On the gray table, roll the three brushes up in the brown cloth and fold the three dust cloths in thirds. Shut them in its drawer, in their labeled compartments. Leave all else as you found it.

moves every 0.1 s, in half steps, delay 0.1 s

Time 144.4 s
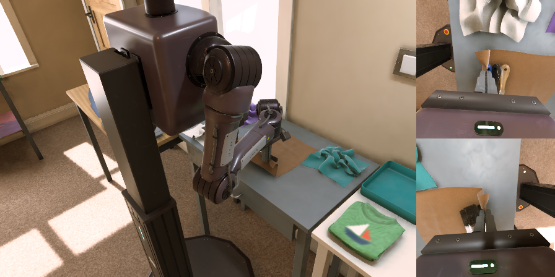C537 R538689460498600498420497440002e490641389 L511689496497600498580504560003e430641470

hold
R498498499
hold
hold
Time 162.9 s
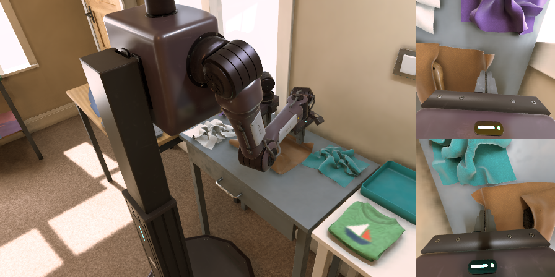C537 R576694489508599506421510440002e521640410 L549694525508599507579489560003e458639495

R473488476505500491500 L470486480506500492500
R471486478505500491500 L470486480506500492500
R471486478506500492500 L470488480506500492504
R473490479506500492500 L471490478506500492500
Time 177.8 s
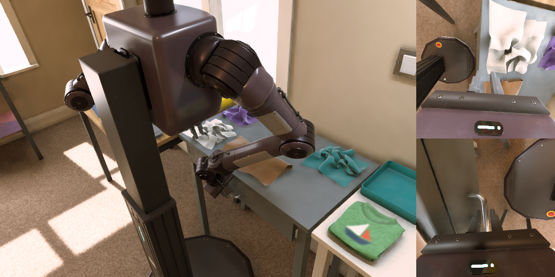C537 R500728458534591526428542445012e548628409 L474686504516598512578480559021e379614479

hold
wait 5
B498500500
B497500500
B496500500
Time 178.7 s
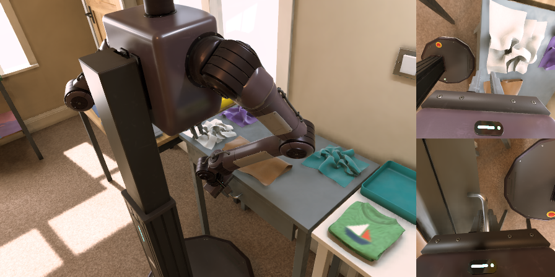C537 R500728457534591526428542445011e548628409 L474687504516598512578480559021e378614479

B495500500
B494500500
B494500500
B493500500
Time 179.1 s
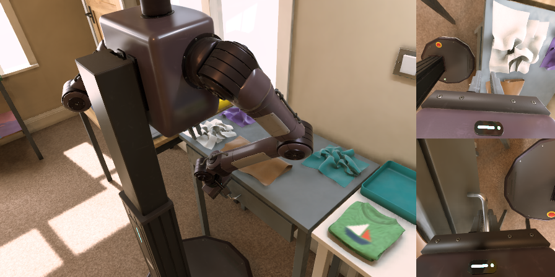C537 R498728456534591526428542445011e546628408 L472686502516598512578479559021e377614478

B492500500
B491500500
B490500500
B490500500
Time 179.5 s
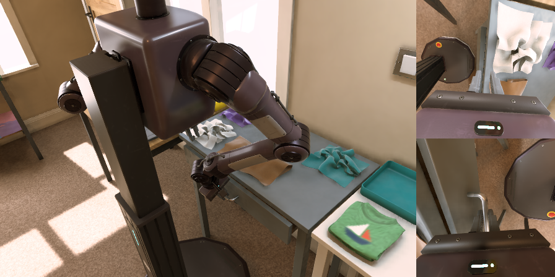C537 R496728454534591526428542445011e544628406 L469686500516598512578480559021e374614476

B489500500
B488500500
B487500500
B487500500
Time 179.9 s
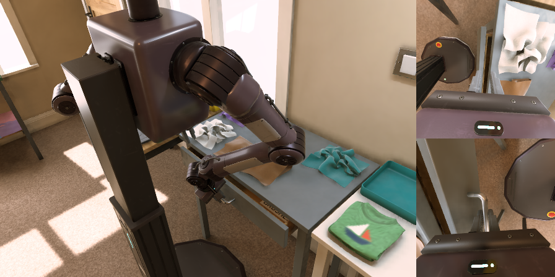C537 R492728451534591526428542445011e540628403 L465686497516598512578480559021e370614473

B486500500
B486500500
B485500500
B485500500
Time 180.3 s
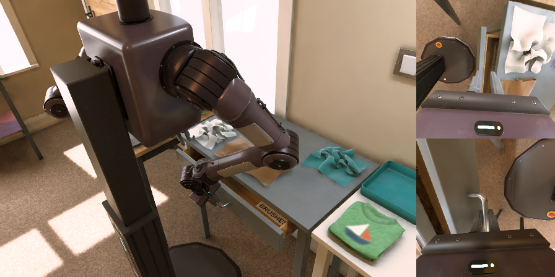C537 R486728447534591526428542445011e534628398 L460686493516598512578480559021e364614468

B484500500
B484500500
B483501500
B483501500
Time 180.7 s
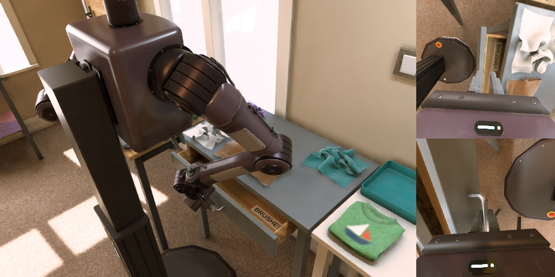C537 R481728443534591526428543445011e530628395 L455686489516598512578480559021e360614465

B483500500
B483500501
B483500501
B483500500
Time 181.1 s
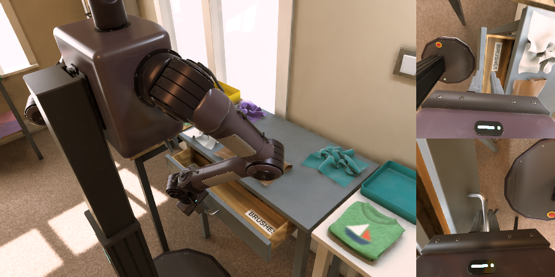C537 R475728438534590526428543445011e524628390 L448686485516598512578480559021e354614460

B483500500
B483500500
B483500500
B483500500
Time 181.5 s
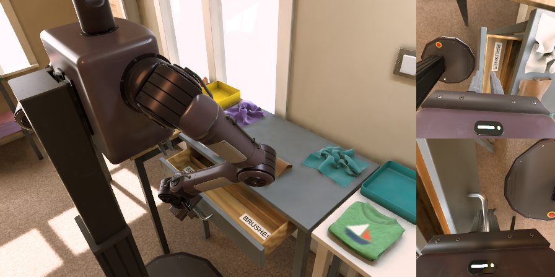C537 R469728434534590526428543445011e518628386 L443686480516598512578480559021e348614456

B484500500
B484500500
L498500499 B484500500
B485500500
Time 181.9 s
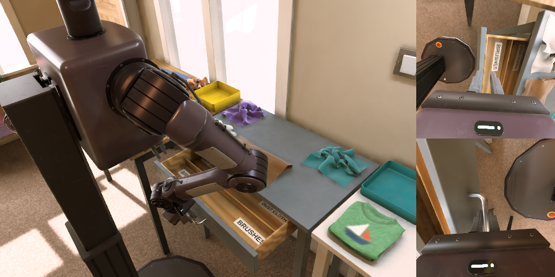C537 R463728429534590526429543445011e512628381 L437686476516598512578480559021e342614451

B485500500
B485500500
B486500500
B487500500
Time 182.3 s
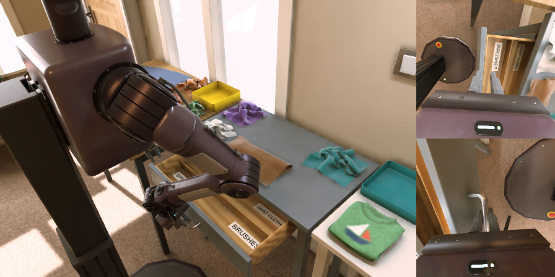C537 R458728425534590526429543445011e505628376 L431687471516598512578479559021e336614446

B487501500
B488501500
B489500500
B489500500
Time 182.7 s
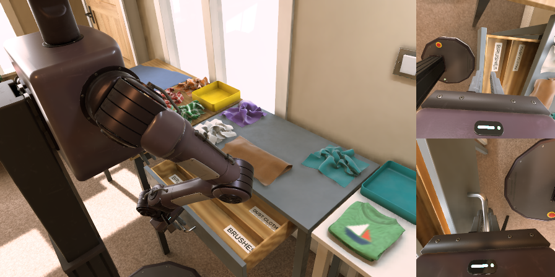C537 R454728422534590526429543445011e502628374 L427687469516598512578479559021e332614444

B490500500
B491500500
B491500500
B492500500
